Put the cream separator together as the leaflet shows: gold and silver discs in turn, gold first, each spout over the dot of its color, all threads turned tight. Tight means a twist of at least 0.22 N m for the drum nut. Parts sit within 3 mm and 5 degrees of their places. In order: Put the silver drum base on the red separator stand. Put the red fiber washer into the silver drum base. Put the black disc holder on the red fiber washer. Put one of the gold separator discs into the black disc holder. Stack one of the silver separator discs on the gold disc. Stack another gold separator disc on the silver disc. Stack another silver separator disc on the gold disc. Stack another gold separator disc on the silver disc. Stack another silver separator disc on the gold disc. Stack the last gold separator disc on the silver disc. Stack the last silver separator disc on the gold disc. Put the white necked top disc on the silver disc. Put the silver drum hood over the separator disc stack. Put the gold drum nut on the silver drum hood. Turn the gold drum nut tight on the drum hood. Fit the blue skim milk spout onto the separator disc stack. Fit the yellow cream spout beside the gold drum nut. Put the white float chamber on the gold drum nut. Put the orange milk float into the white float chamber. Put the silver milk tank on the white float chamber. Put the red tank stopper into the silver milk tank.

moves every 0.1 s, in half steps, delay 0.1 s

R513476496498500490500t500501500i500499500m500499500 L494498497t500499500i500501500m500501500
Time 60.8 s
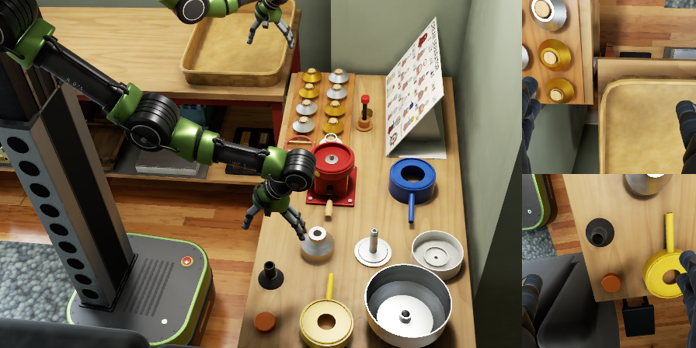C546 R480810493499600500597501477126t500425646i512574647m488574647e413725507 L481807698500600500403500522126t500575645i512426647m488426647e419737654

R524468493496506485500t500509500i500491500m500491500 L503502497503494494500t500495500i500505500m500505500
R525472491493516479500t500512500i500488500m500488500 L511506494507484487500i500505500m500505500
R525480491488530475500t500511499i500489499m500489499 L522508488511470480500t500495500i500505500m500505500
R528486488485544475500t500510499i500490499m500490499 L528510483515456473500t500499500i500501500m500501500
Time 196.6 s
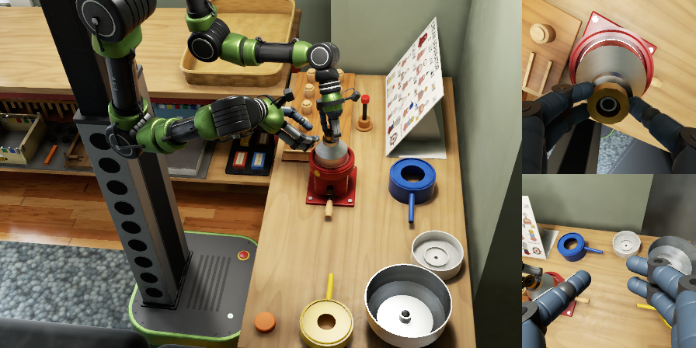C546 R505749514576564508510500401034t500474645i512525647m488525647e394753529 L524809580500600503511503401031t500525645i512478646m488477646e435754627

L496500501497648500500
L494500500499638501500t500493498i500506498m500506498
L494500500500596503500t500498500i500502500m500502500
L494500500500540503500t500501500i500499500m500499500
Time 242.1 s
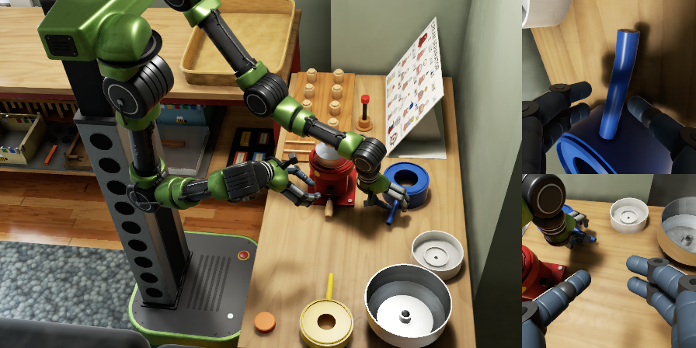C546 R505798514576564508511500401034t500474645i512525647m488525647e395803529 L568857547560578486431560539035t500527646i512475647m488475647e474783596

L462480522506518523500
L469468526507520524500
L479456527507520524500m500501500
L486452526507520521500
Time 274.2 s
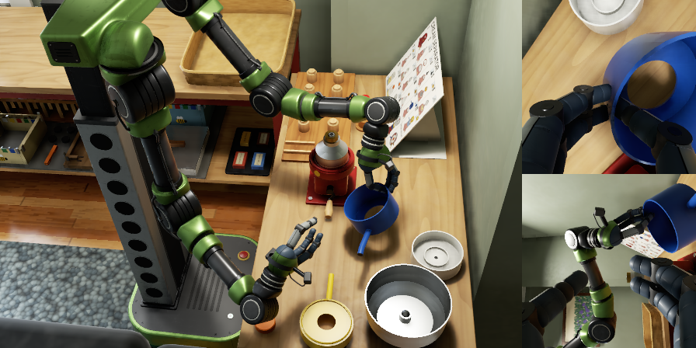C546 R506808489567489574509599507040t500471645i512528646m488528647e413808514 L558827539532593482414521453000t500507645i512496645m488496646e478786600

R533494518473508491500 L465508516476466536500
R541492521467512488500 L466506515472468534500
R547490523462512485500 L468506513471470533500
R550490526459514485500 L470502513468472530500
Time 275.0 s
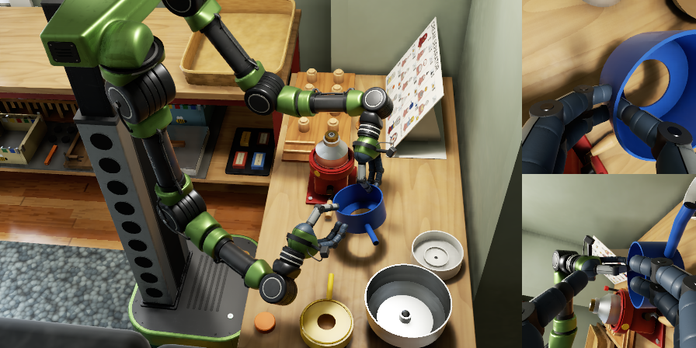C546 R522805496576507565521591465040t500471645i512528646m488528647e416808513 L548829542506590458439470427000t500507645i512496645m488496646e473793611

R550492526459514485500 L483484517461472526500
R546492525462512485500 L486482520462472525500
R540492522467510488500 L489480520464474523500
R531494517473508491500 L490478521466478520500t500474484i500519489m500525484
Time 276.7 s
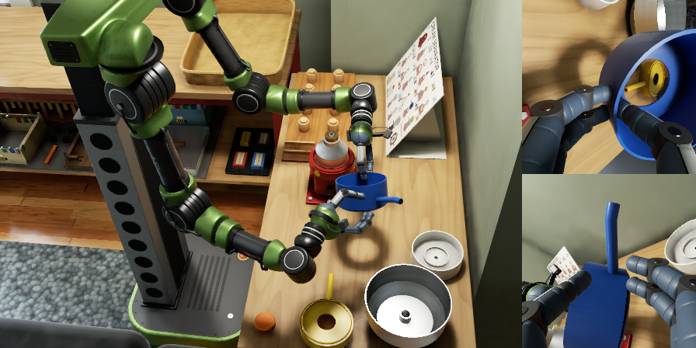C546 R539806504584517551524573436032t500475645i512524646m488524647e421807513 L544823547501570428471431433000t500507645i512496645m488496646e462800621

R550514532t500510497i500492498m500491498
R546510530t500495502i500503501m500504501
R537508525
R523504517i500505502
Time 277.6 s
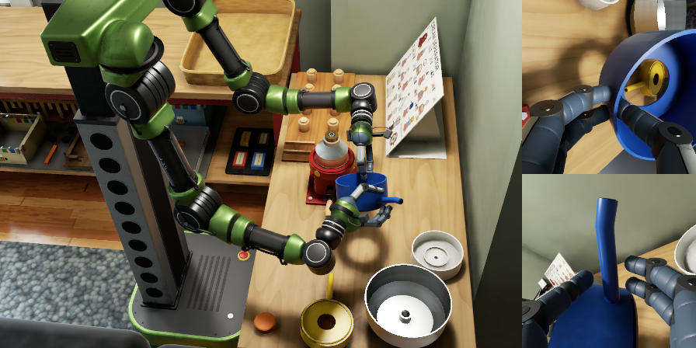C546 R551809511585517551523575438030t500476645i512523647m488523647e427806511 L544823547501570428471431433000t500507645i512496645m488496646e462800621

R497500500
Rt500504500i500496500m500496500
R496500499t500511500i500488500m500488500 Lt500473483i500518490m500524484
Rt500507498i500493498m500494498
R496500501t500502500i500497500m500497500
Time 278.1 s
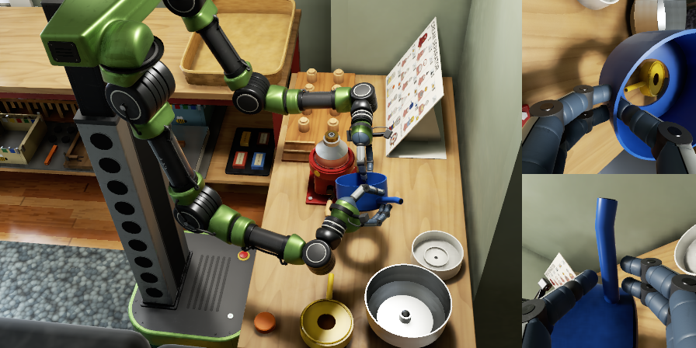C546 R551809511585517551523575437017t500483645i512517647m488517647e427806511 L545823547501569428471431433000t500507645i512496645m488496646e462800621

Rt500501500i500498500m500498500
Rt500514495i500488496m500488496
Rt500525487i500479491m500479491
Rt500529483i500476488m500476488
hold
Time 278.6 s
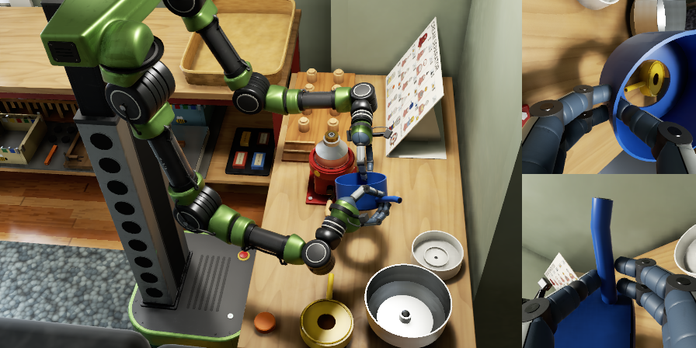C546 R550809511585517551523575437010t500486644i512514646m488514646e427806511 L545823547501569428471431433000t500507645i512496645m488496645e462800621

Ri500476488m500476488
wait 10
R496500499
hold
hold
hold
Lt500479488i500513493m500519489
Lt500493497i500505498m500507497
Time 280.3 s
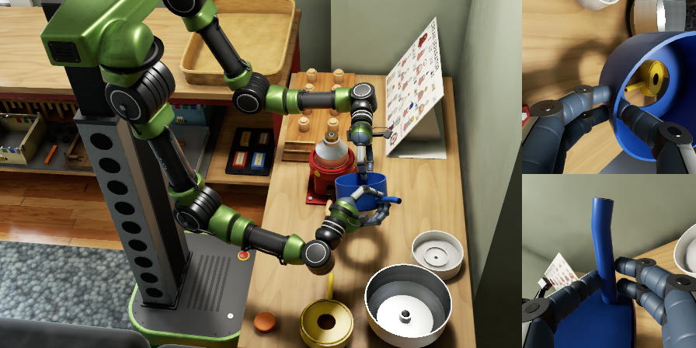C546 R550809511585517551523575437009t500487643i512514646m488514646e427806511 L545823547501569428471431433000t500507645i512496645m488496645e462800621

Lt500501500i500499500m500499500
Lt500502500i500498500m500498500
Lt500503500i500497500m500497500
Lt500503500i500496500m500496500
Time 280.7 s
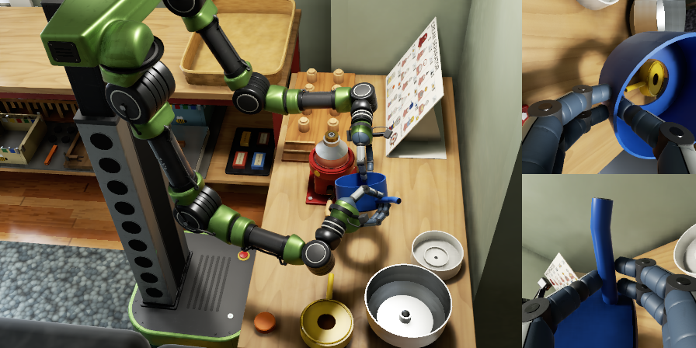C546 R550809511585517551523575437009t500487643i512514646m488514646e427806511 L545823547501569428471431433000t500509646i512494645m488494646e462800621

Lt500508499i500491500m500491500
Lt500507500i500492501
Li500493501m500493501
Rt500526485
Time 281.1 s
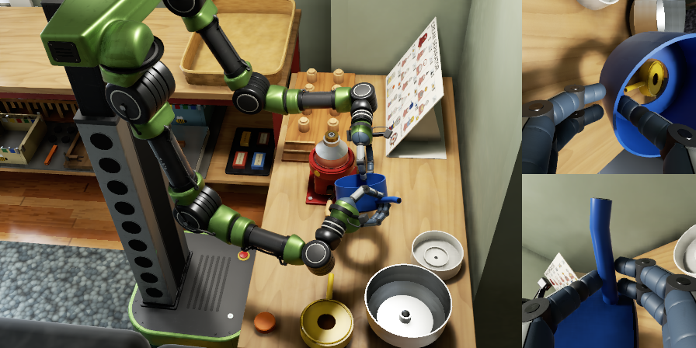C546 R550809511585517551523574437009t500487643i512513646m488514646e427806511 L545823547501569428471431434012t500516645i512487646m488487646e462800621

hold
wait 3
L495484511
L495466523
L493452535501498504500
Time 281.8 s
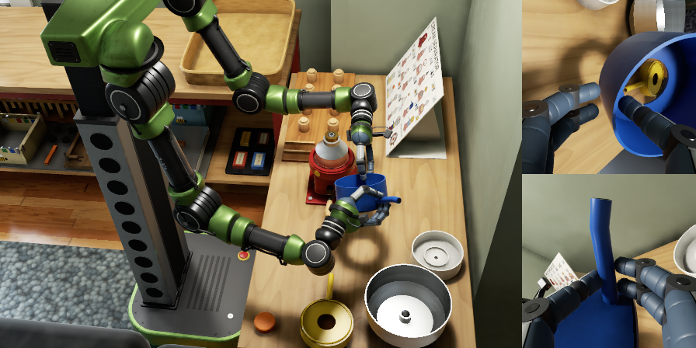C546 R550809511585517551523574437009t500487643i512513646m488514646e427806511 L544822547501569428471431434017t500518645i512483646m488483647e462800621

R496498504499500499500 L495446545502494510500
R493494516490500493500 L495440565505488524500
R489490531480498489500 L497438586509482537500
R484486546470498482500 L497442609511476547500
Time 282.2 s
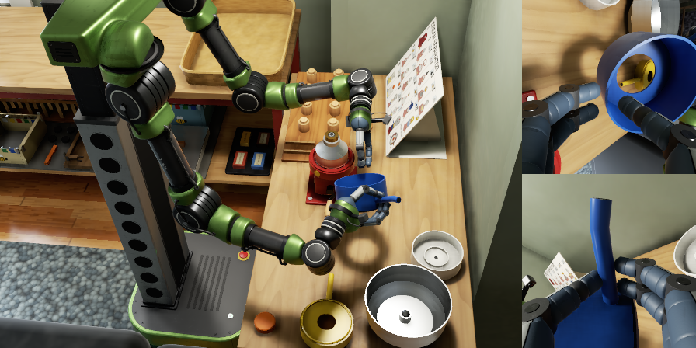C546 R550809511585516551524573436009t500487643i512513646m488514646e427806512 L544813554499570429477430432017t500518645i512483646m488483647e461801623

R480482555463496478500 L500452623513470549500
R478480560457496475500 L502468633513464549500
R477478561456496474500 L502484639516462546500
R475480560456496474500 L502500641516458544500
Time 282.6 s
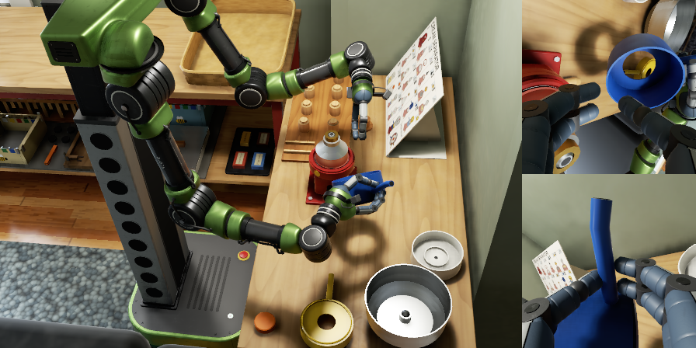C546 R548806520586516548533555423009t500487643i512513646m488514646e423807515 L544805574491574433508433426017t500518645i512483646m488483647e462801629

R475480560456498474500 L502512644516456541500t500504500i500496500m500496500
R477480558453498474500t500526486i500476488m500475487 L499522644516454538500t500513500i500487500m500487500
R475480557453498474500 L497528644516454538500t500518500i500481500m500482500
R475480554454496475500 L491532642515454537500i500485500m500485500
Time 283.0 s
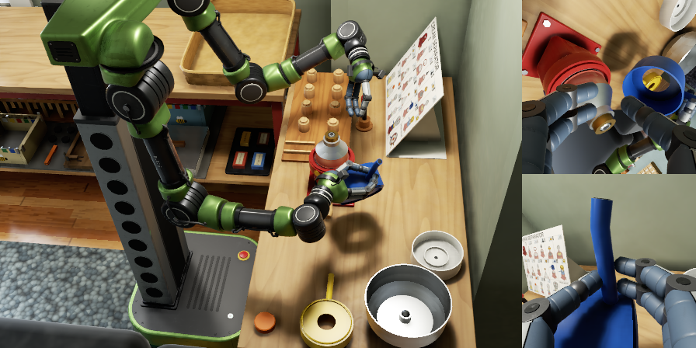C546 R544803530588516545540527412009t500487643i512514646m488514646e418808518 L545806599488577437543447427026t500522646i512479646m488479647e460802636

R475482554454496475500 L487536640513452535500t500508500
R474480553454496475500 L479540639515452534500
R474482553453498477500 L474542639515452534500
R474482550453498477500 L465542636512452534500
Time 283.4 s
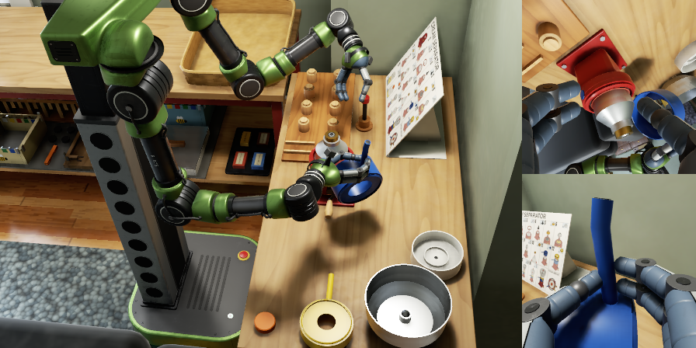C546 R540799539589514543544495410009t500487643i512514646m488514646e413808520 L543812624489579440572464440055t500536646i512465646m488465647e456802641

R472484549453498477500 L458542635510450532500
R474484547453498477500 L451542628509450534500
R472484546453498477500 L448540620509452531500
R472486546452498478500 L449536601506460528500
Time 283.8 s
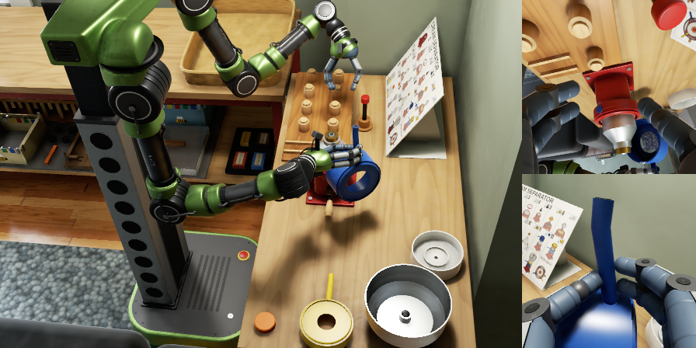C546 R536796548591513539541464416009t500487643i512514646m488514646e408808521 L537819647491580441592484463055t500537646i512464646m488464647e451803646

R472486546452498478500 L456528580506468523500
R471488544452498478500 L471518550503480514500
R471490544453496479500
R471490544453496479500
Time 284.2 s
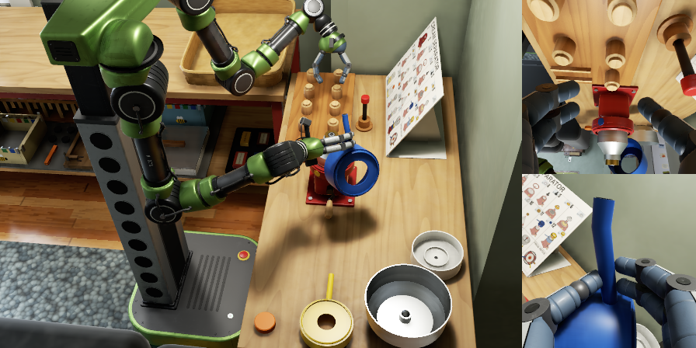C546 R532794556592512537536437431009t500487643i512514646m488513646e404808521 L530824662491581441599498483055t500537646i512464646m488464647e448804648

R470492546452496478500
R470494549452496478500
R468494550452496478500
R467496554452494478500
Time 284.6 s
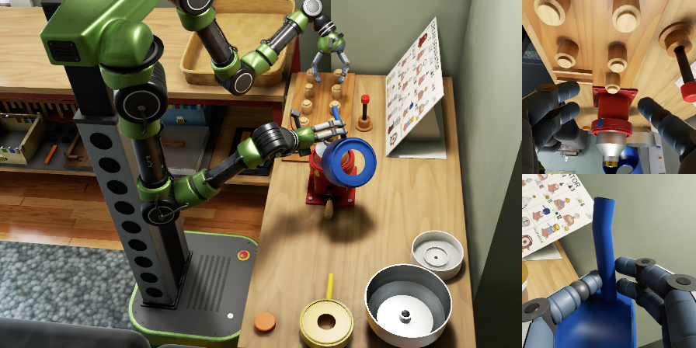C546 R528792564593511536528416453009t500487643i512514646m488513645e401808520 L529824663491581441599499484055t500537646i512464646m488464647e448804648

R466500559450494480500
R464502566452494478500
R464504571452494478500
R466506578454492478500
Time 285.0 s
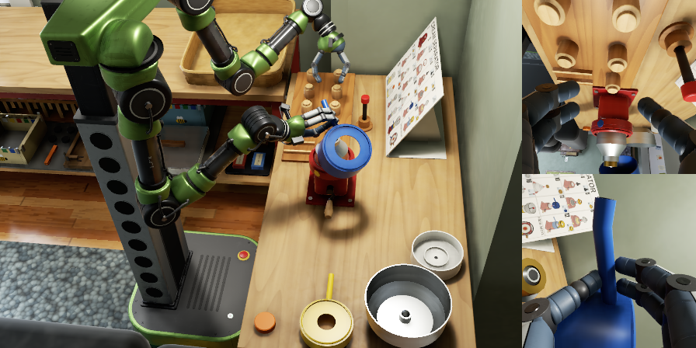C546 R522792574593509536517403480009t500487643i512514646m488513645e400808518 L529824663491581442599499484055t500537646i512464646m488464647e448804648

R464508583457492481500
R466510584462492482500
R469510584466494484500
R473510577472494486500
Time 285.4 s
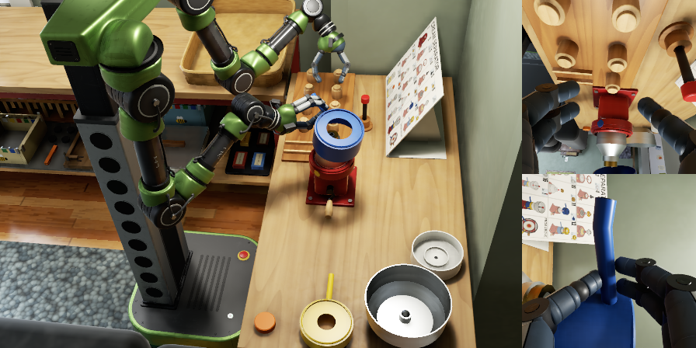C546 R517793588592507538506400506009t500487643i512514646m488513645e403808518 L529824663491581442599499484055t500537646i512464646m488464647e448804648

R477508564477494489500
R484506540
hold
R496502504499500499500
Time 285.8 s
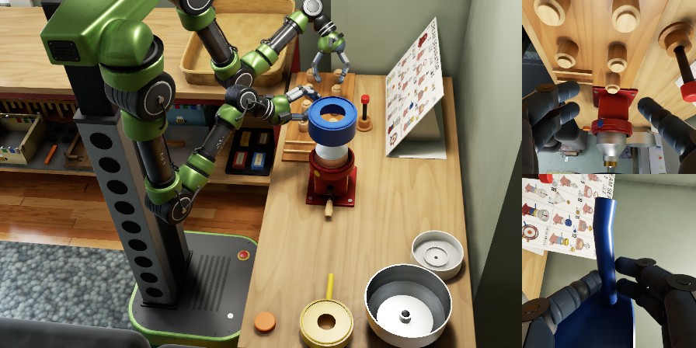C546 R513794600591506540498402520009t500487643i512514646m488513645e407808521 L529824663491581442599499484055t500537646i512464646m488464647e448804648

hold
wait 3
Rt500526486i500475487
R494502497 L496498496
hold
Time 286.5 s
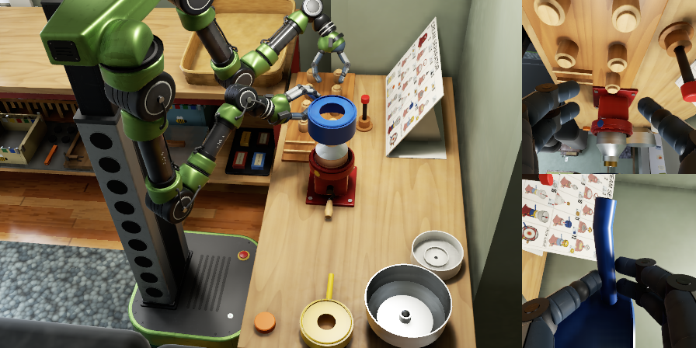C546 R513794600592506540498402520009t500487643i512514646m488513645e407808521 L529824663491581442599499484055t500537646i512464646m488464647e448804648

hold
hold
hold
R496518499496498499500
R496534499494498497500
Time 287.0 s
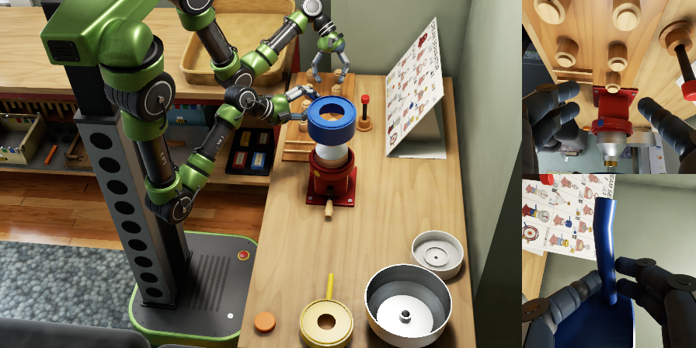C546 R513794600591506540498402520009t500487643i512514646m488513645e407808521 L529824663491581442599499484055t500537646i512464646m488464647e448804648

R493552499493496496500
R493562499493496496500
R493568499
R494568500496498499500
